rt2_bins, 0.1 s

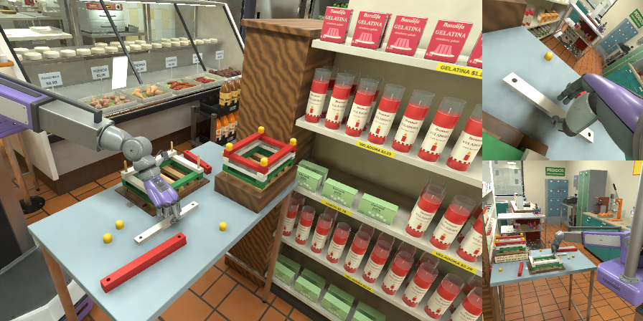R 787 94 33, -1 0 -100, 97 -25 -1, 33, tips 15 24 122, 23 71 123, 7 72 123, -8 31 78, -18 32 70. Base. Camera 1211 -476 656, -29 81 -50, 92 39 9

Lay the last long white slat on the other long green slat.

0 128 128 124 128 128 128 163 128 128 128 128 128 128 128 128 128 128 128 128 128 128 128 128 128 128
